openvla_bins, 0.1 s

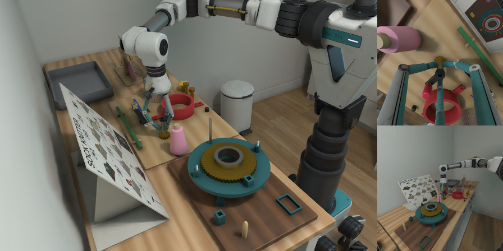R -90 2 1019, 5 81 58, -67 -41 62, 15, tips 0 -13 200, 12 7 199, -13 7 200. Base. Camera 648, -5 -81 -58

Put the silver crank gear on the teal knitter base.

128 128 128 128 128 128 0 128 129 128 127 127 128 129 127 128 128 128 128
